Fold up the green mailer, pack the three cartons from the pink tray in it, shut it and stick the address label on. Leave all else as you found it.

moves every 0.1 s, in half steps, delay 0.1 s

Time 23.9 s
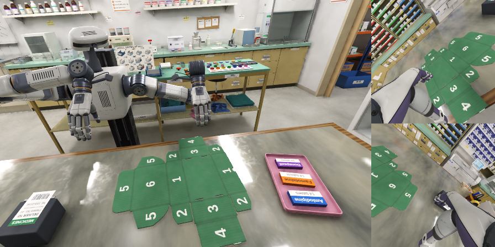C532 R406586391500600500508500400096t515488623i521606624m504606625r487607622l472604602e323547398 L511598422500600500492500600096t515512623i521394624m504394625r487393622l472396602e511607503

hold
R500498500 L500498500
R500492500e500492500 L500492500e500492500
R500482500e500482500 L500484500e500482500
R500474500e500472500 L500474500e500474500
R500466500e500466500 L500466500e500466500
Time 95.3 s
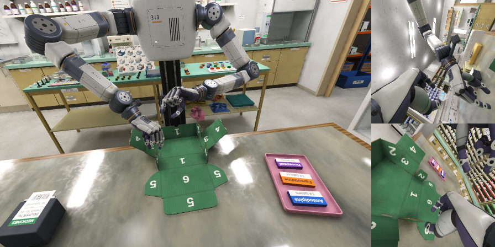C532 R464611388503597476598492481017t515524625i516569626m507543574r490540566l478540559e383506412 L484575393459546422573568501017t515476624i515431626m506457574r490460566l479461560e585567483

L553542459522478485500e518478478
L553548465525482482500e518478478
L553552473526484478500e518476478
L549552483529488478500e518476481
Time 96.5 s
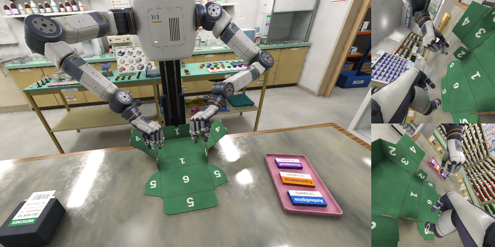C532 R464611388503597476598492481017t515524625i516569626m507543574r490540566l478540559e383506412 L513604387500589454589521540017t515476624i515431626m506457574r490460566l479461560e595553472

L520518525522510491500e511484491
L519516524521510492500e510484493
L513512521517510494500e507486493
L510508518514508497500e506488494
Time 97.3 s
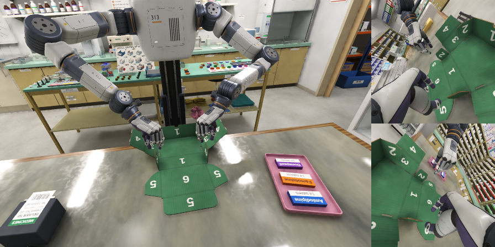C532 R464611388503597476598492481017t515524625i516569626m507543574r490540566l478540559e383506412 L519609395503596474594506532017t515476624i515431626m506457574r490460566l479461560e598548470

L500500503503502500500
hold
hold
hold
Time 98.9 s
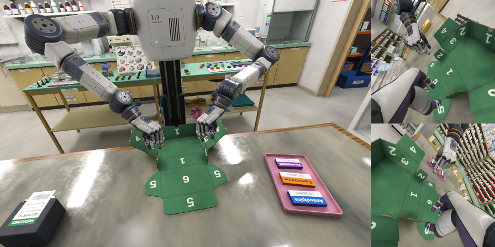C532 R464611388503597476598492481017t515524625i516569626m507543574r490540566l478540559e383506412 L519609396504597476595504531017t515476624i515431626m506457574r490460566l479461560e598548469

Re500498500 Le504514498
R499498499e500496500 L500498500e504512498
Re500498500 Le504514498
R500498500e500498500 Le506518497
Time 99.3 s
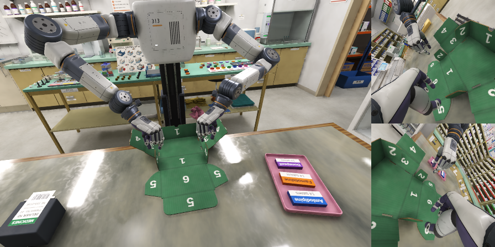C532 R464611388503597476598492481017t515524625i516569626m507543574r490540566l478540559e383506412 L519609396504597476595504531017t515476624i515431626m506457574r490460566l479461560e599550469

Re500500500 Le507520496
Re499498501 Le507522496
Re500498503 Le507522496
Re500498503 L500498500e507524496
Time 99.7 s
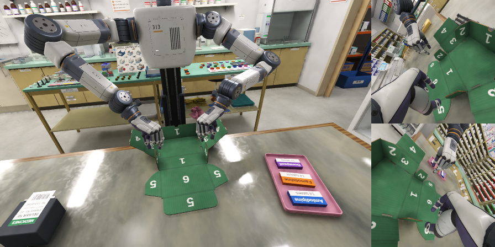C532 R464611388503597476598492481017t515524625i516569626m507543574r490540566l478540559e382506412 L519609396503597476595504531017t515476624i515431626m506457574r490460566l479461560e601555469

Re502498504 Le506526494
Re502498504 Le506528494
R500498500e502498507 Le506530494
Re503498508 Le507530493
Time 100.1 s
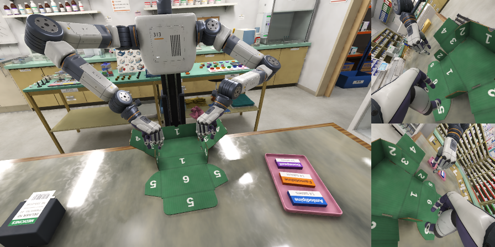C532 R464611388503597476598492481017t515524625i516569626m507543574r490540566l478540559e383506413 L519609396503597476595504531017t515476624i515431626m506457574r490460566l479461560e602560468

Re502500510 Le505530491
Re497504511 Le505530491
Re493510513 Le505530491
Re490514516 Le504530490
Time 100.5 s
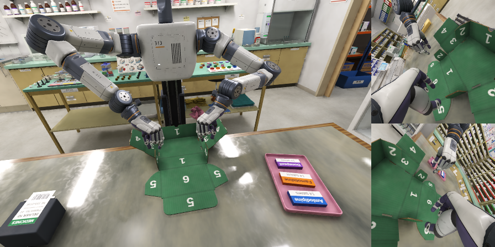C532 R464610388503597476598492481017t515524625i516569626m507543574r490540566l478540559e382507415 L519609396503597476595504531017t515476624i515431626m506457574r490460566l479461560e603566466

Re489514517 Le504530490
Re489514517 Le504530490
Re489516517 Le504530490
Re491516519 Le503530489
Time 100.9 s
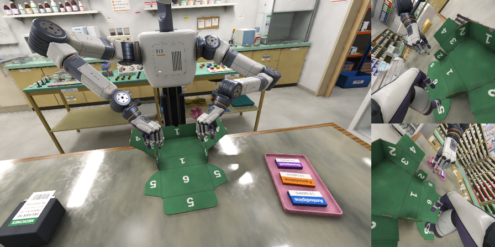C532 R464610388503597476598492481017t515524625i516569626m507543574r490540566l478540559e380510419 L519609396503597476595504531017t515476624i515431626m506457574r490460566l479461560e604572464

Re491516519 Le503530489
Re492516520 Le503530489
Re492518520 Le501530487
Re492520520 Le501532487
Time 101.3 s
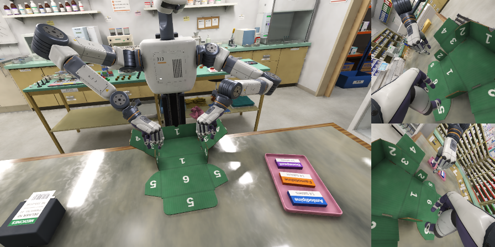C532 R464610388503597476598492481017t515524625i516569626m507543574r490540566l478540559e378513423 L519609396504597476595504531017t515476624i515431626m506457574r490460566l479461560e604578462

Re492520520 Le500532486
R500502500e496516521 Le500530486
Re503508523 Le500530486
Re508504524 L500502500e500530486
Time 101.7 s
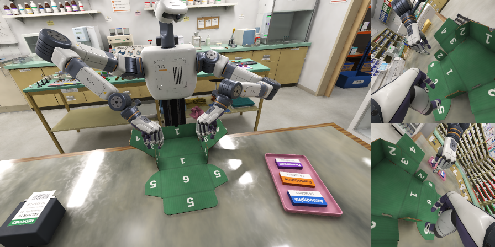C532 R464611388503597476598492481017t515524625i516569626m507543574r490540566l478540559e377516426 L519609396504597476595504531017t515476624i515431626m506457574r490460566l479461560e604583460

Re502512524 Le498530484
Re489526520 Le498526487
Re481536515 Le498522487
R499500499e480536512 Le498518490
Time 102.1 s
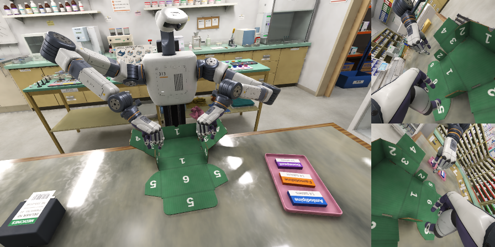C532 R464610388503597476598492481017t515524625i516569626m507543574r490540566l478540559e377519431 L519609396503597476595504531017t515476624i515431626m506457574r490460566l479461560e604589458

Re483532509 Le498518490
Re486528509 Le497516492
Re489524506 Le498512493
R500502500e492520506 Le500510494
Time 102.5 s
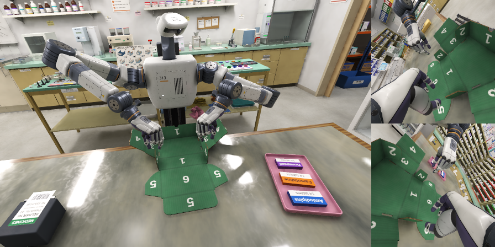C532 R464610388503597476598492481017t515524625i516569626m507543574r490540566l478540559e374525433 L519609396503597476595504531017t515476624i515431626m506457574r490460566l479461560e604592456

Re496514504
L500502500
Re499506501
hold
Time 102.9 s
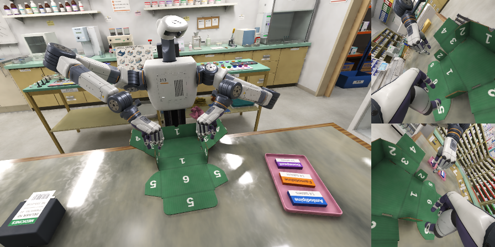C532 R464611388503597477598492481017t515524625i516569626m507543574r490540566l478540559e372528434 L519609396503597476595504531017t515476624i515431626m506457574r490460566l479461560e604594455

hold
hold
hold
Re491514497
Re477540492
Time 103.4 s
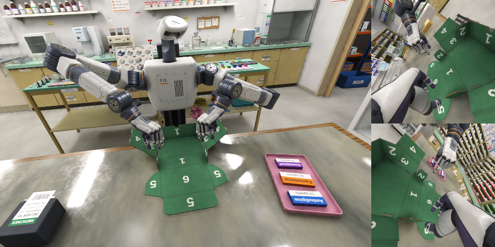C532 R464611388503597476598492481017t515524625i516569626m507543574r490540566l478540559e372529434 L519609396503597476595504531017t515476624i515431626m506457574r490460566l479461560e604594455

R500502500e467562488
Re463574487
Re467574488
Re474572489
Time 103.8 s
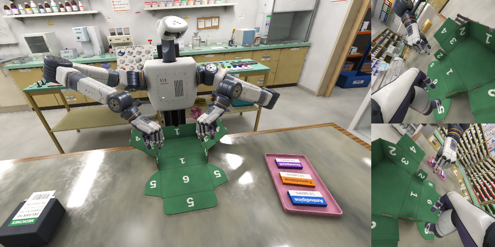C532 R464611388503597477598492481017t515524625i516569626m507543574r490540566l478540559e365542431 L519609396503597476595504531017t515476624i515431626m506457574r490460566l479461560e604594455

Re479570491
Re481572491
Re486568492
Re491566492
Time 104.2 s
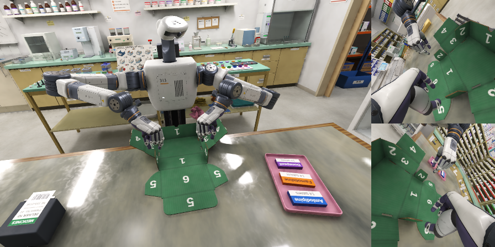C532 R464611388503597477598492481017t515524625i516569626m507543574r490540566l478540559e362556430 L519609396503597476595504531017t515476624i515431626m506457574r490460566l479461560e604594455

Re493566493
Re494566494
Re501566493
Re503564494 Le499500499
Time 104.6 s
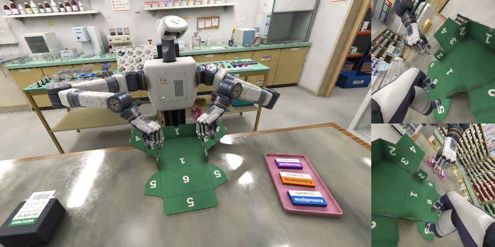C532 R463611388503597477598492481017t515524625i515569626m507543574r490540566l478540559e361569428 L519609396504597476595504531017t515476624i515431626m506457574r490460566l479461560e604594455

R503500500e506564494
Re507566496
Re514566494
Re514570497
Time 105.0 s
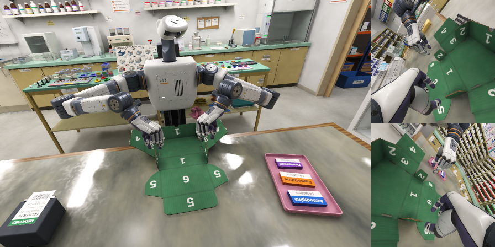C532 R464611388503597477598492481017t515524625i515569626m507543574r490540566l478540559e362582427 L519609396503597476595504531017t515476624i515431626m506457574r490460566l479461560e604594455

R500500500e520572497
Re516550498
hold
R500500500
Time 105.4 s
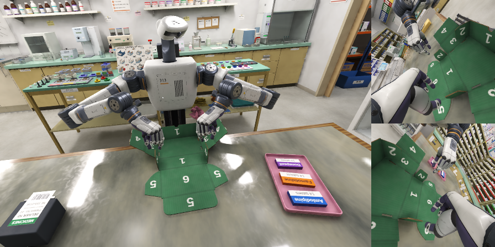C532 R464611388503597477598492481017t515524625i516569626m507543574r490540566l478540559e365592427 L519609396503597476595504531017t515476624i515431626m506457574r490460566l479461560e604594455

hold
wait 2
Le510474504
Le516454507
Le519442509
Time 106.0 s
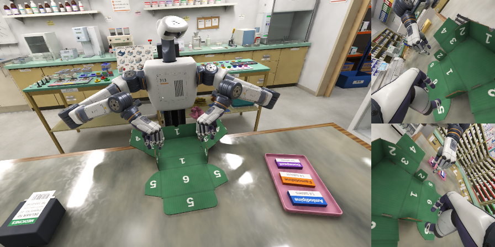C532 R464611388503597477598492481017t515524625i516569626m507543574r490540566l478540559e365591427 L519609396504597476595504531017t515476624i515431626m506457574r490460566l479461560e605590456

Le514446508
Le510448507
Le511446508
Le507444507
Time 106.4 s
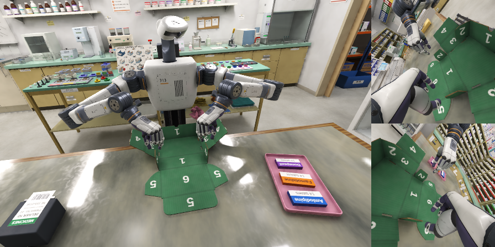C532 R464611388503597477598493481017t515524625i516569626m507543574r490540566l478540559e365591427 L519609396504597476595504531017t515476624i515431626m506457574r490460566l479461560e608579457

Le506458506
hold
hold
hold
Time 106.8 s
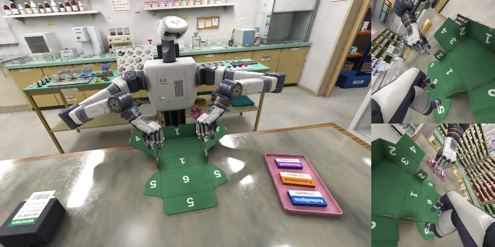C532 R464611388503597477598492481017t515524625i516569626m507543574r490540566l478540559e365592427 L519609396504597476595504531017t515476624i515431626m506457574r490460566l479461560e609574458

hold
hold
R500510500499494501500t500501500i500499500 L500512500500502500500i500501500
R500522500499488501500i500498500 L500524500501506499500
R500536500499480504500t500506499i500494499 L503540500500510497500t501495500i501506499r500500499l500500499
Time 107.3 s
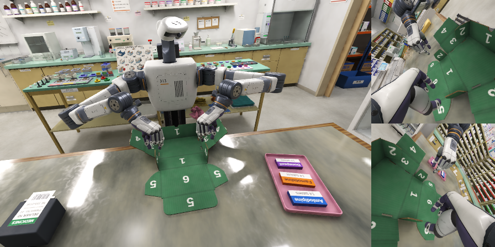C532 R464612388503597476598493484016t515525625i516569626m507543574r490540566l478540559e365593427 L519610396503597476595504531017t515476624i515431626m506457574r490460566l479461560e609575458

R500544500499476504500t500501500i500499500 L501548499500512497500t501496500i500502500r499500500
R500550500499472507500t500507499i500493499 L503556500500512497500t500495499i500506499r500500499
R501550499499472507500t500499500i499500500 L503556500501512496500t500499500i499500500r500500501
R501542499500476506500t500504499i500495499 L503546500500512497500t500495499i500505499r500499500
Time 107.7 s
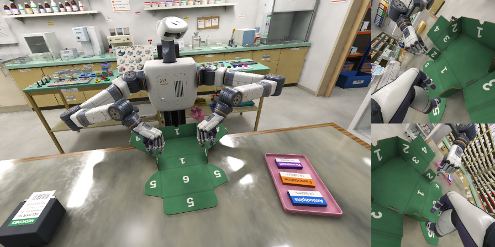C532 R464620388503597476600497500009t516529624i516564625m507543574r490540566l478540559e366596427 L520620396504597476597502523010t515471624i516436625m506457574r490460566l479461559e608579458

R500530500499482504500t500499500i500502500e506504500 L500534500501508499500t500501501i500498501l500500501
R500516500499490501500e501498501 L500518500500504500500t500496499i500505499m500500499r500500499l500499500
Rt499498501 Lt500502501i500498501m500500501r500500501
hold
